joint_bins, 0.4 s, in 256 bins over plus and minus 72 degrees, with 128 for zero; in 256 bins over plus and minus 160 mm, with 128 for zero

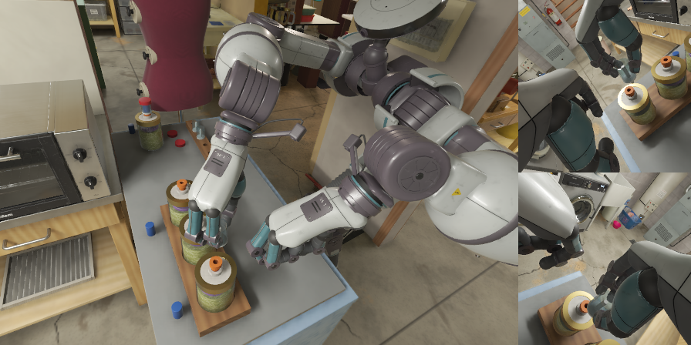R joints 135 -14 -92 62 -94 61 -145, 726 455 256, -1 -1 -100, 70 71 -1, 23, tips 21 35 153, 34 79 154, 9 78 154. L joints 153 92 -104 114 81 -73 25, 618 539 252, 0 0 -100, -100 -3 0, 23, tips 24 -28 133, 25 -88 135, 9 -54 92. Torso joints 395. Camera 783 772 673, -27 -71 -64, -96 27 11

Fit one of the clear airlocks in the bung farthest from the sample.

127 123 128 122 128 127 125 19 128 128 128 128 128 128 128 128 128 128 128 128 128 128 128 128 51 128 128 128 128 128 128 128 128 128 128
